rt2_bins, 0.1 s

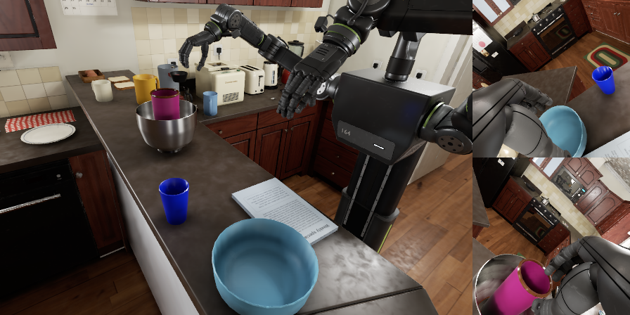R 491 -441 1405, 29 2 -96, 96 -1 29, 32, tips 13 17 104, 17 61 105, 3 61 105, -10 62 102, -23 64 92. L 510 40 1432, 1 -11 -99, -100 -5 -1, 76, tips 13 4 105, 18 -85 106, 3 -86 106, -10 -88 102, -24 -87 86. Camera 905 372 1609, -51 -68 -52, -82 58 5

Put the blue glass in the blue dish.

0 128 128 128 128 128 128 155 128 128 128 128 128 128 128 128 128 128 128 128 128 128 128 143 117 121 120 127 131 0 128 128 128 128 128 128 128 128 128 128 128 128 128 128 128
